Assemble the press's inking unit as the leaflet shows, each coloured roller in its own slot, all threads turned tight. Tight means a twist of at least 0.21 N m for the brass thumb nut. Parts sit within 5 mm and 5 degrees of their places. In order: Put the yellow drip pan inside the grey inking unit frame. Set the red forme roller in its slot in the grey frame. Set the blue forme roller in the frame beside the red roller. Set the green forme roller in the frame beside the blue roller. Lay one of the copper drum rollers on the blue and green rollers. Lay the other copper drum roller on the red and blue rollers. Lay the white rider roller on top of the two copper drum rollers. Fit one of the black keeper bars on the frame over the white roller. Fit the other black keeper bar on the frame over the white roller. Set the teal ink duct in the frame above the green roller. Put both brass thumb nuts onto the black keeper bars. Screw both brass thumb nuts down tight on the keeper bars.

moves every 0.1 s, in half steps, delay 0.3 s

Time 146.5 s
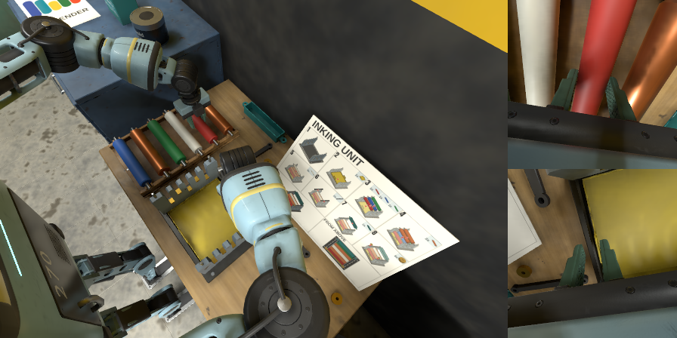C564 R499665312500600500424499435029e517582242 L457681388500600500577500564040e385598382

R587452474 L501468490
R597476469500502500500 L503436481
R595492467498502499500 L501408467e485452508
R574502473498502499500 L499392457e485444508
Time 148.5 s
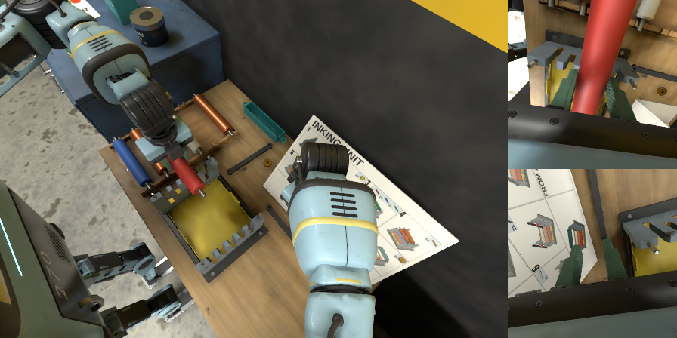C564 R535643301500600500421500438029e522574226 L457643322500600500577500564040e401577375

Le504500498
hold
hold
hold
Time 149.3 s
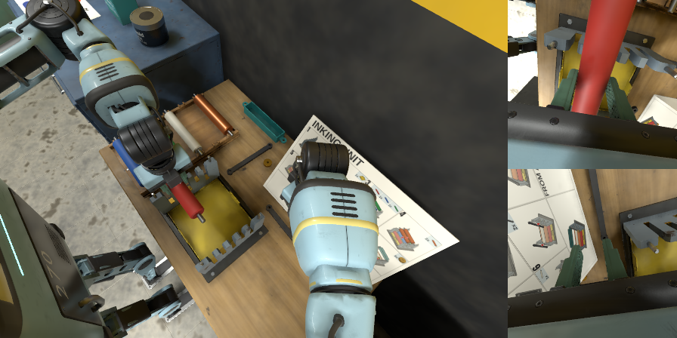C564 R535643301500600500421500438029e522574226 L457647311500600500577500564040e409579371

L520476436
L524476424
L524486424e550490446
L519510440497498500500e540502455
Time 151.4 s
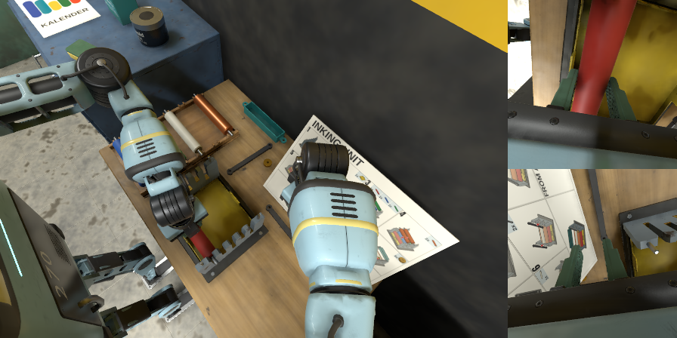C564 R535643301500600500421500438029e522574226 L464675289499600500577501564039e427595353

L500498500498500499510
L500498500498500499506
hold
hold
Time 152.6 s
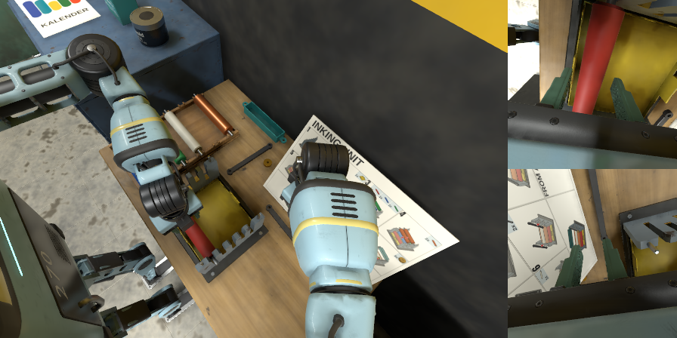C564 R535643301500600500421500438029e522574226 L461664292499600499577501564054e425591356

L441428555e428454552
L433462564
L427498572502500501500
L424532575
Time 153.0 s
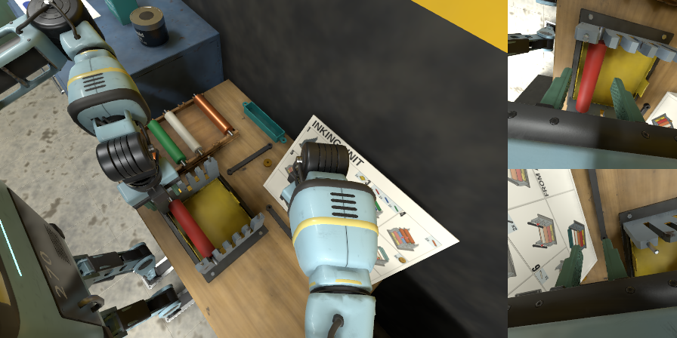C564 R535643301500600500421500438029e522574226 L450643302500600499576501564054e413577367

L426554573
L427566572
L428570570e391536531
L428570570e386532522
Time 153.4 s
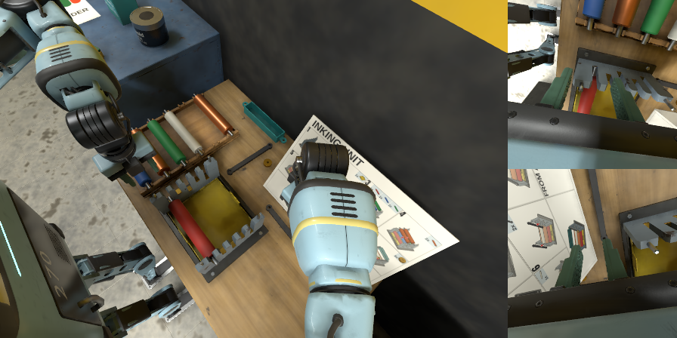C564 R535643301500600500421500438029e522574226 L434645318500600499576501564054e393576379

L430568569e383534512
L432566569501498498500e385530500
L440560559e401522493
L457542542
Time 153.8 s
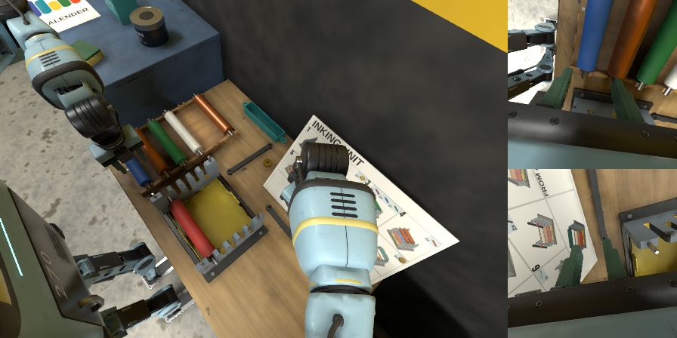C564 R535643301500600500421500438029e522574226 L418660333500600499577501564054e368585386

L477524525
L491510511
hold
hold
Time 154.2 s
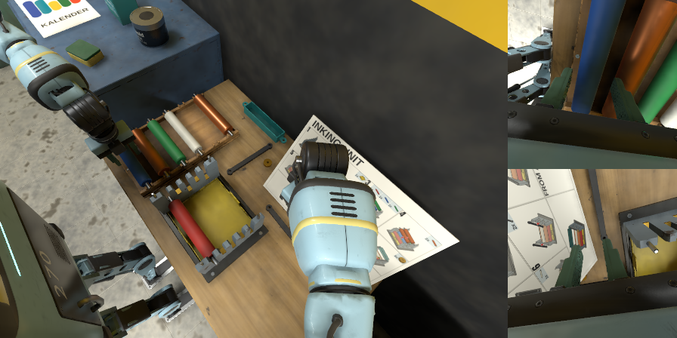C564 R535643301500600500421500438029e522573226 L406672345500600499576500565054e345590385

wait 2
L500508500
L500518500500502500500
L500530497
L500536497
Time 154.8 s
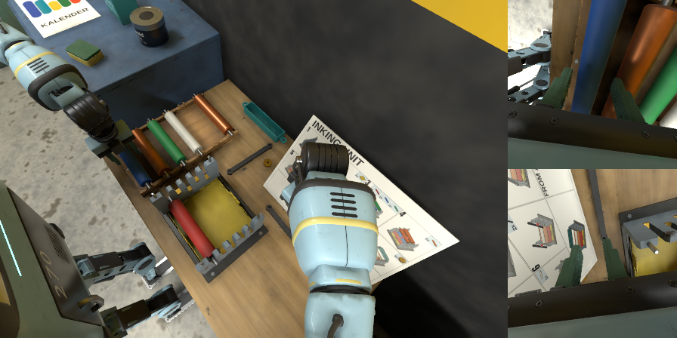C564 R535643301500600500421500438029e522573226 L406672345500600500576500565054e345590385

L500530500502500501500
L500520500502500501460
L500510500500500500460
L498504499500500500460
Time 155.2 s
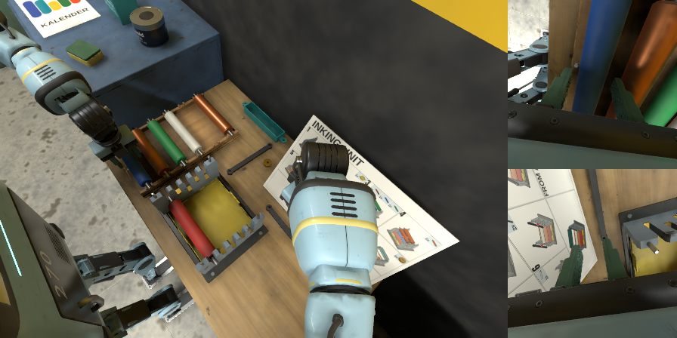C564 R535643301500600500421500438029e522573226 L406678345500600500577500564054e347593385

L500502500500500500490
L500500500500500500490
L503488500500500500490
L507470495
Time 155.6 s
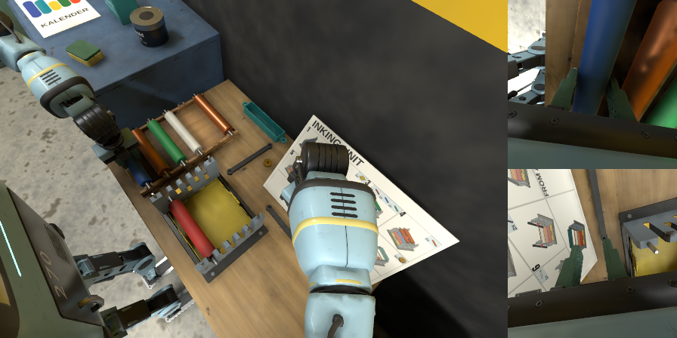C564 R535643301500600500421500438029e522573226 L406680344500600500577500564040e348594385

L516440490
L527412486e519460505
L534396481e530450504
L538394480e536448504
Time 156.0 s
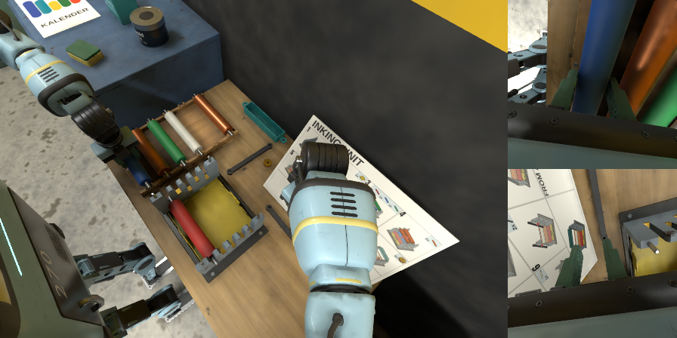C564 R535643301500600500421500438029e522574226 L407676344500600500577500564040e348593385

L539394478e540448502
L542402475e547448500
L557422469e569454495
L572448464e589464491
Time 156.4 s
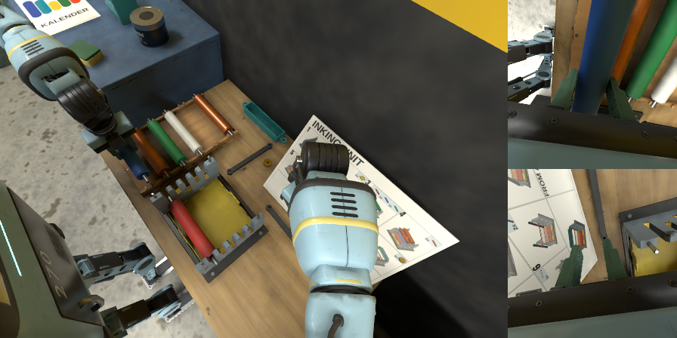C564 R535643301500600500421500438029e522573226 L415654340500600500577500564040e354584386

L586480457e607478485
L595502452e617494475
L600514448e618506468
L600518448498500499500e609510460
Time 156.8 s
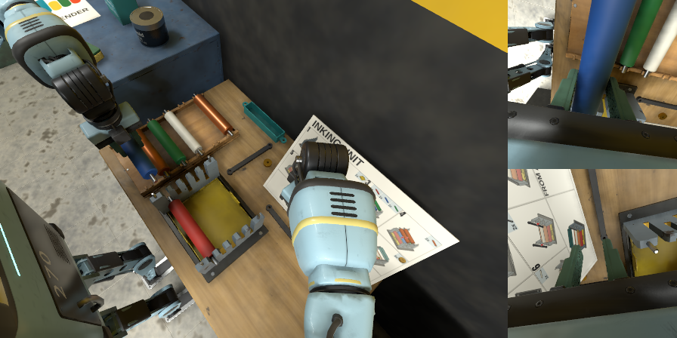C564 R535643301500600500421500438029e522573226 L428640333499600500577500564040e369574385

L596520450e598512457
L588516454e585512454
L565514466e562512463
L542506481e536506475
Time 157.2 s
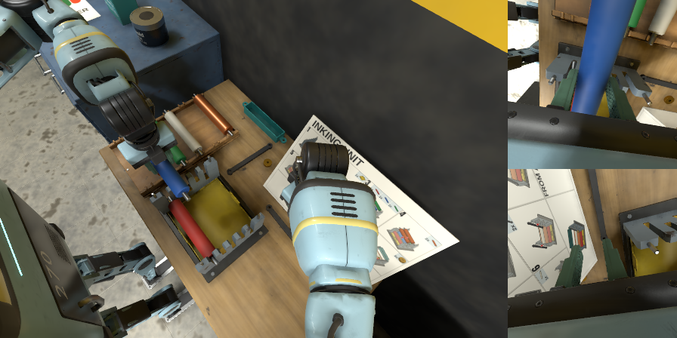C564 R535643301500600500421500438029e522574226 L450644322499600500577501564040e395574378

L519504493e516504490
Le504500498
hold
hold
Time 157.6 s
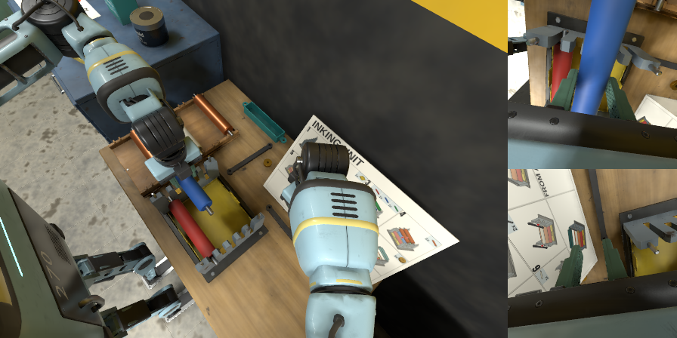C564 R535643301500600500421500438029e522574226 L462647315499600500577501564040e409577370

L510494488
L523492472
L538488451
L550488437e556496445
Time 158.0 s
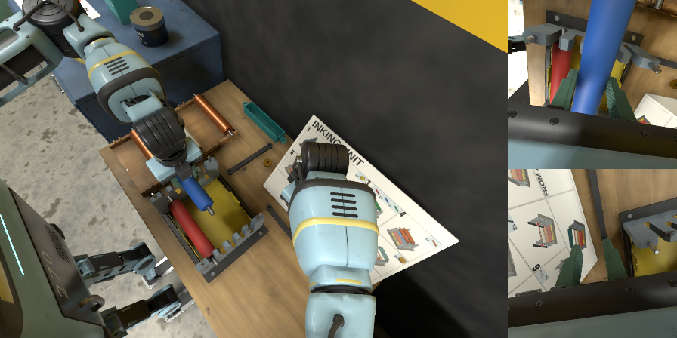C564 R535643301500600500421500438029e522574226 L463647315500600500577500564040e410577370

L548504439e553504445
L538524454498500499500e542516457
L521552475e525532476
L508564494e513536487
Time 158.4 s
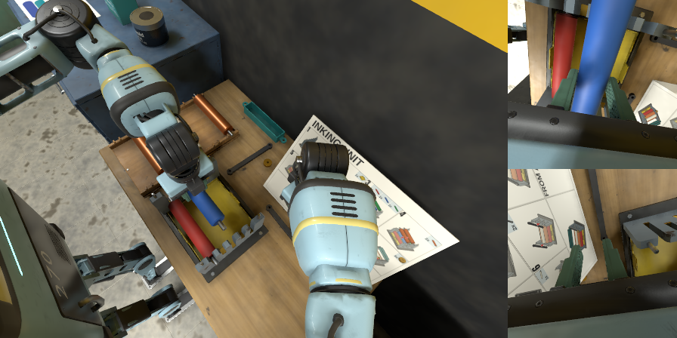C564 R535643301500600500421500438029e522574226 L472645304499600500577500564040e419577362

L500576500e508542494
L500578500e506544492
L500574500e505544491
L500564500e504538493
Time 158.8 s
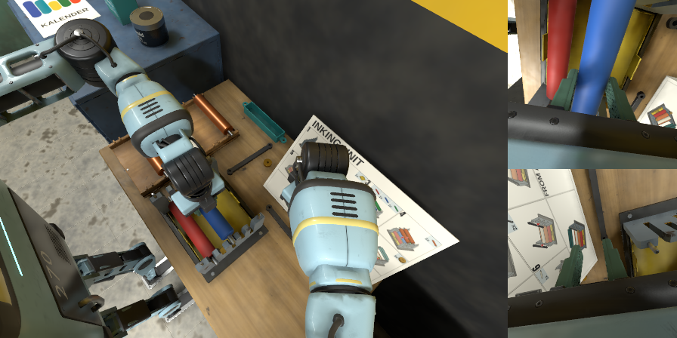C564 R535643301500600500421500438029e522574226 L476657299500600500577501564040e425583356

L497546500e502526494
L497522500e503514497
L500504500500500500500e501502498
Le501502498
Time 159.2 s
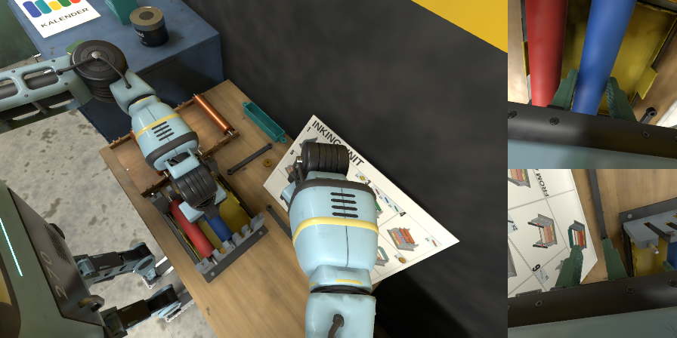C564 R535643301500600500421500438029e522573226 L476673299499600499577501564040e426592354

hold
hold
L500498500
hold
hold
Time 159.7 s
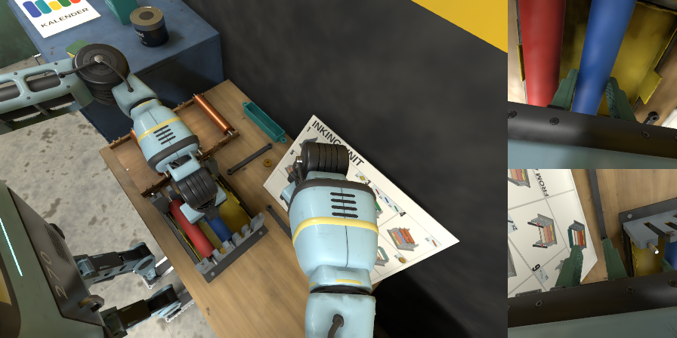C564 R535643301500600500421500438029e522574226 L476675299499600500577501564040e427594353

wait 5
L500498500500500500510
L500500500500500500506
hold
hold
hold
hold
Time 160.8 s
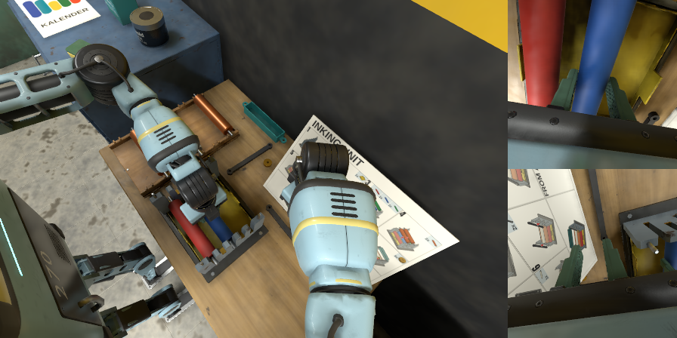C564 R535643301500600500421500438029e522574226 L476675299499600500577501564040e427594353

hold
L499492502
L497478503500500500509
L491452511
L484424523
L475412539
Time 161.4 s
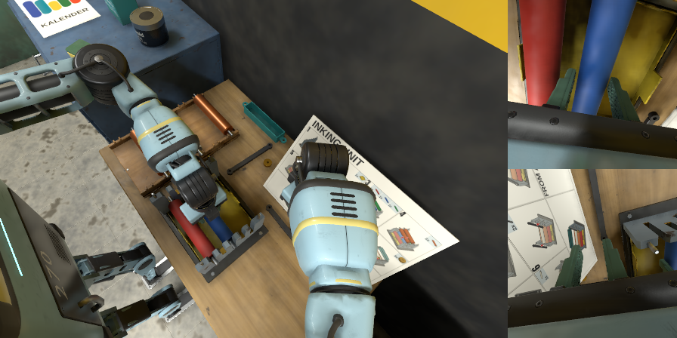C564 R535643301500600500421500438029e522574226 L476673299499600500577501564047e426593354

L465416554e451444550
L451440571e436454558
L443468588e419474565
L435500597e411496566
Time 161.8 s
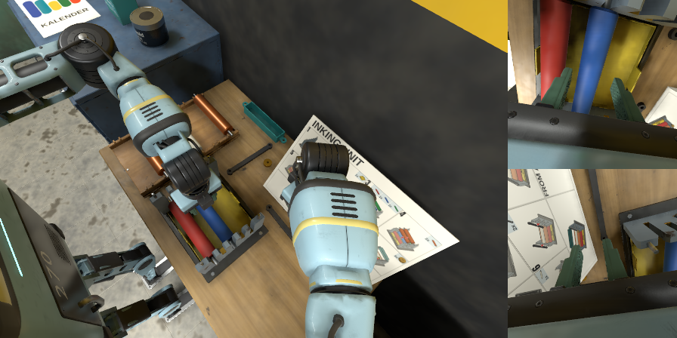C564 R535643301500600500421500438029e522574226 L472660304500600500577500564055e422585360

L435516600e405504561
L436532598e404514553
L436542598e404520543
L436550595e407522534
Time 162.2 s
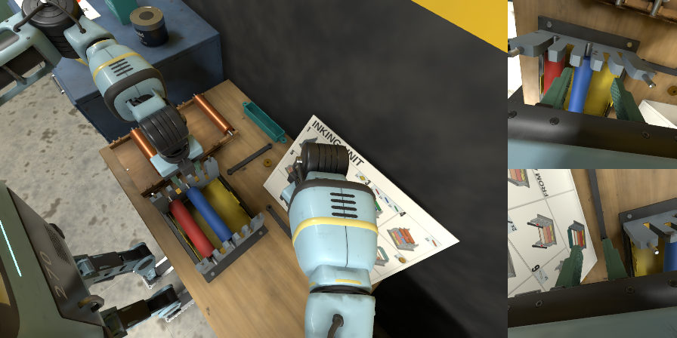C564 R535643301500600500421500438029e522574226 L460652323500600500577501564055e404579374

L438552596e407522527
L440552593e412522521
L441548589e419520513
L453538572500500500500e437514507
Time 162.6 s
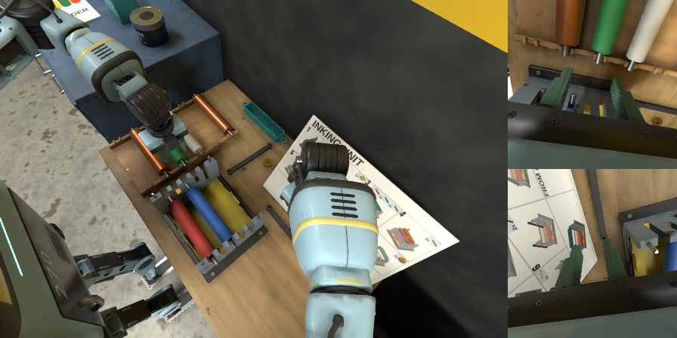C564 R535643301500600500421500438029e522574226 L446660344499600499577501564055e383583384

L468526551
L483516527
hold
hold
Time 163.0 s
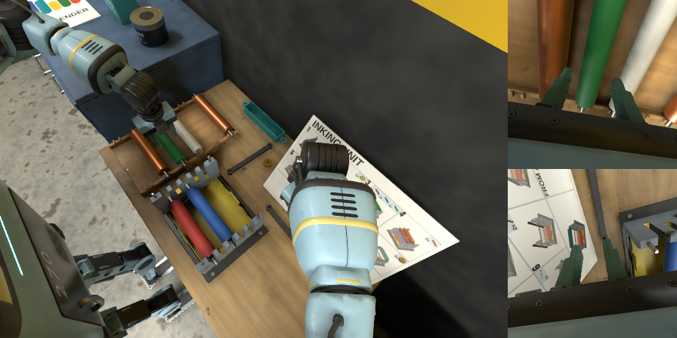C564 R535642301500600500421500438029e522573226 L434670363499600499577501564055e366587387

hold
L500500500
L500502500
L500508500
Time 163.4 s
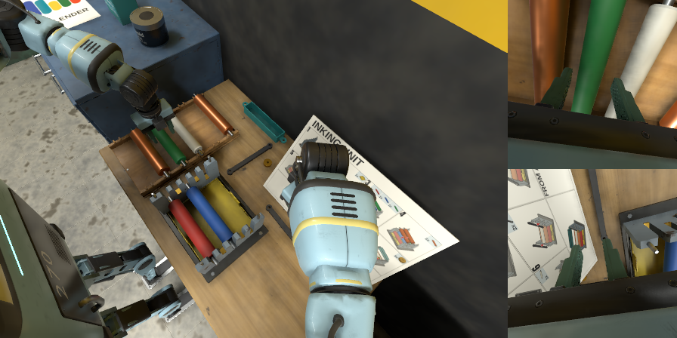C564 R535643301500600500421500438029e522574226 L431672366499600499577501564055e363588387

L500518500
L498530499
L498536499501500498500
L501530498
L501520498501500498460
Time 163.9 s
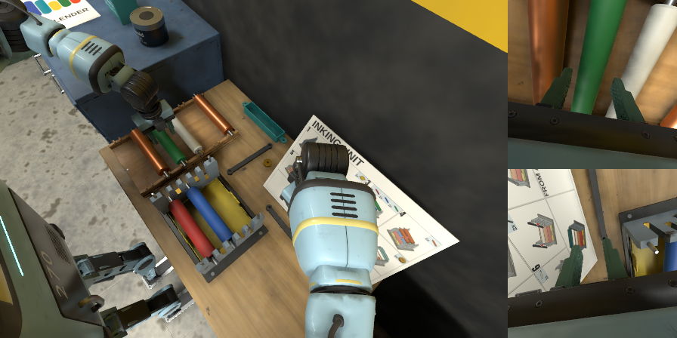C564 R535643301500600500421500438029e522574226 L431674366499600499577501564055e363589387

L500508500500500500460
L498502499500500500460
L500500500500500500490
L500498500500500500490
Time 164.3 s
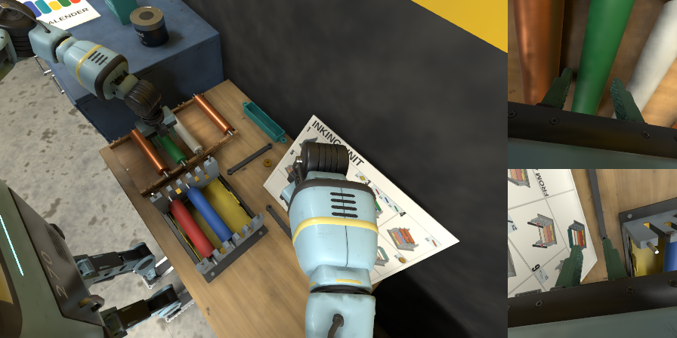C564 R535643301500600500421500438029e522574226 L431681366500600500577500564047e364592387

L503486497500500500490
L506466492
L514434483e507466501
L522410474
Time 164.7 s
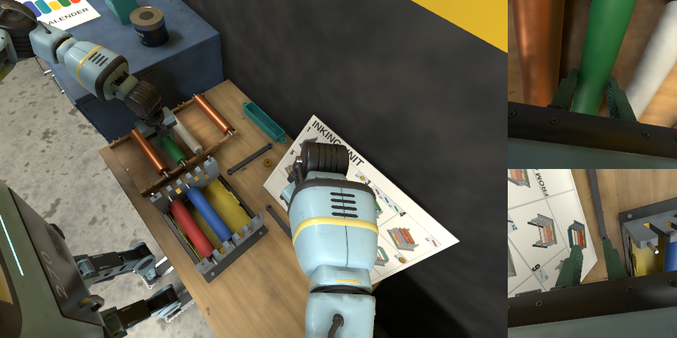C564 R535643301500600500421500438029e522574226 L431681366500600500577500564040e364592386

L528398466
L532398459
L537410453
L543428445e557462488
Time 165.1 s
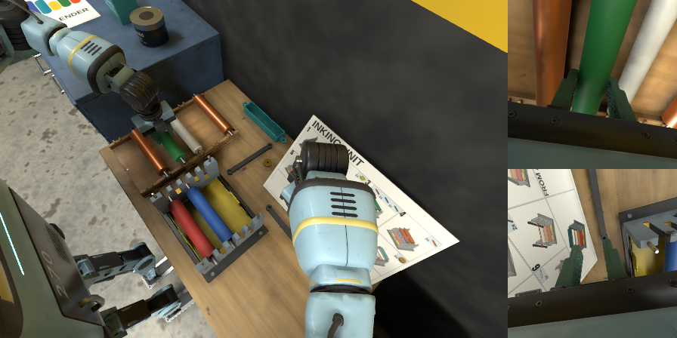C564 R535643301500600500421500438029e522574226 L434669363500600500577500564040e365586387

L555456431e578470482
L567478420e594484474
L570492413499500502500e603496467
L573496412e601498460
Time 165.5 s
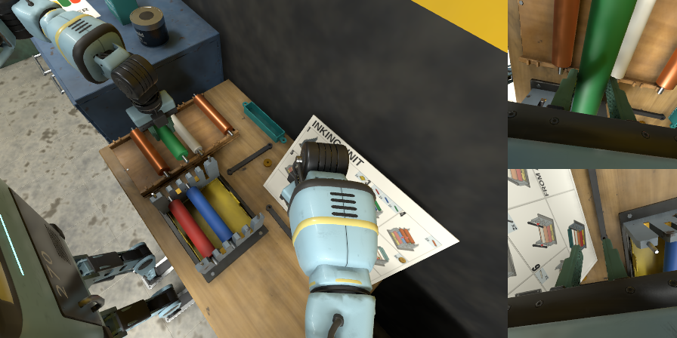C564 R535643301500600500421500438029e522574226 L442650353500600500577500564040e374578385

L569498414e594500453
L561498423e581502453
L547496443e558500462
L528498463e536502475
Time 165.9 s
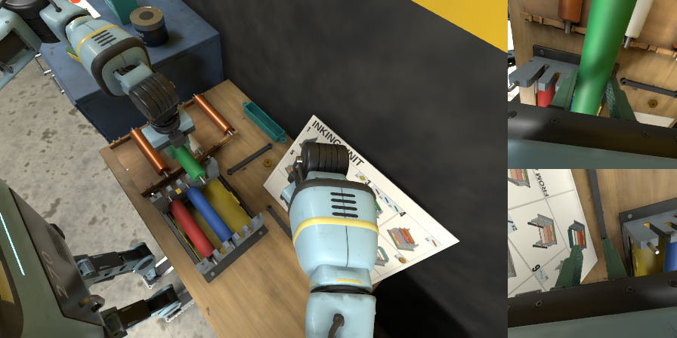C564 R535643301500600500421500438029e522574226 L457647334499600500577501564040e396576378

L513496485e515500489
Le501498498
hold
hold
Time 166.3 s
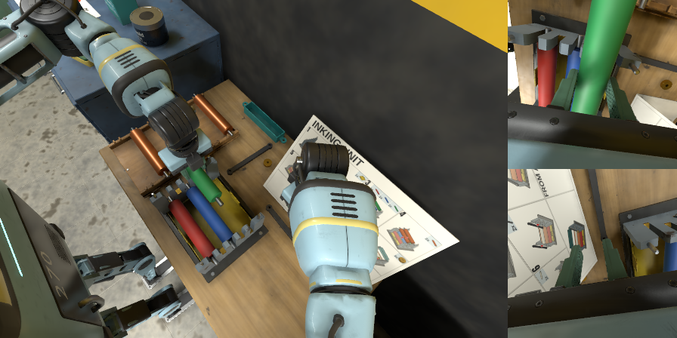C564 R535643301500600500421500438029e522574226 L468647321499600500577501564040e410576370

L511492493
L528486485
L550478471
L566474461
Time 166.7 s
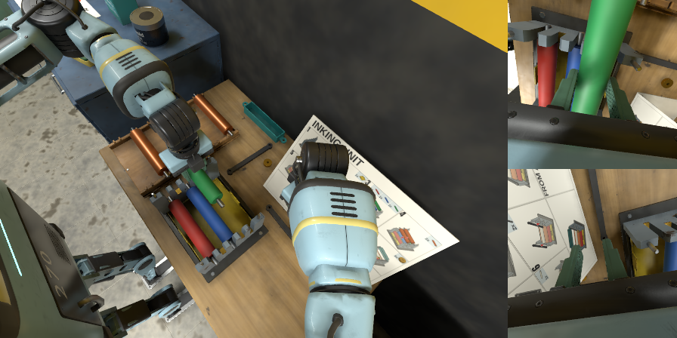C564 R535643301500600500421500438029e522574226 L468647321499600500577501564040e410576369

L569482461
L561498465e547504450
L540526476498500499500e531516466
L522552490e518530481
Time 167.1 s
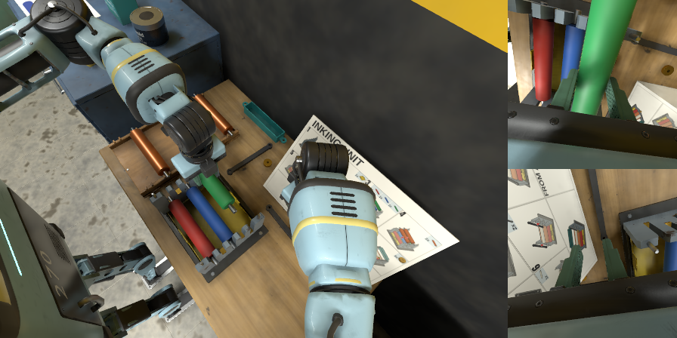C564 R535643301500600500421500438029e522573226 L478643315499600500577501564040e418576362

L507566498e509536492
L500570500e507538495
L500570500e507540495
L500574500e506542492
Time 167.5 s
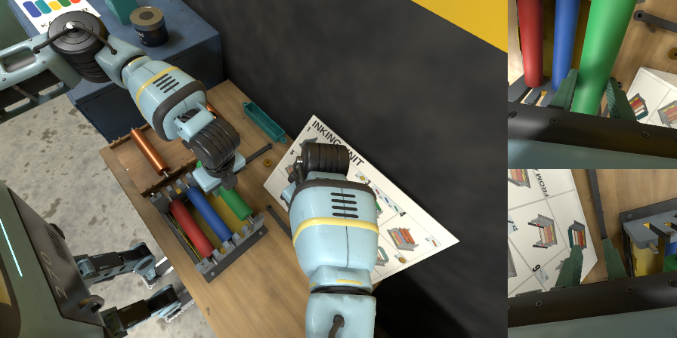C564 R535643301500600500421500438029e522573226 L488649310499600499577501564040e426580354

L500570500e505540491
L499558502e502532491
L497538500e502522494
L500518500e503512497
